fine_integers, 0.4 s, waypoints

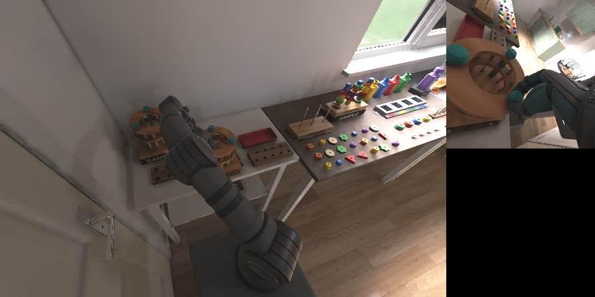R 501 36 167, 0 0 -100, -61 -79 0, 21, tips 11 21 104, 21 55 106, 5 55 106. Base. Camera 12 133 743, 61 -22 -76, -34 -94 0
50088,3609,16727,-29693,10210,-58,2132,1139,2119,10412,2102,5550,10603,528,5472,10560,0,0,0

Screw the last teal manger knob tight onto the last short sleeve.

50142,3727,16721,-30721,6524,-62,3016,1139,1509,10411,2115,6114,10491,525,6058,10456,20,-4,-1
